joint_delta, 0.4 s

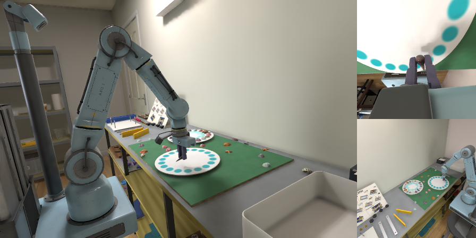R joints 1 17 -2 130 -9 38 -22, 421 -18 909, -1 -1 -100, 16 -99 0, 15. Torso joints 466. Camera 58 -699 1221, 46 86 -20, 87 -49 -9

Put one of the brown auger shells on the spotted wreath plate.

R401490486590535410711493
